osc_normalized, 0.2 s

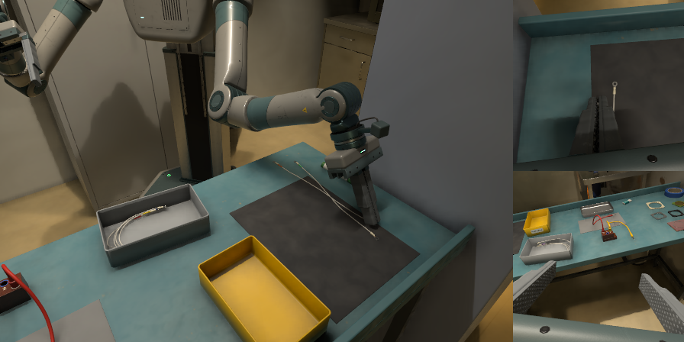R 645 -125 225, 64 57 -51, 54 -81 -23, 128. L 619 696 16, 29 42 -86, 82 -57 0, 3. Camera 1178 566 505, -79 -18 -58, -23 97 2

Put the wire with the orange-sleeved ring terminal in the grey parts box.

[0.000, 0.000, 0.000, 0.000, 0.000, 0.000, -1.00, -0.015, -0.020, 0.068, 0.000, 0.000, 0.000, 1.00]
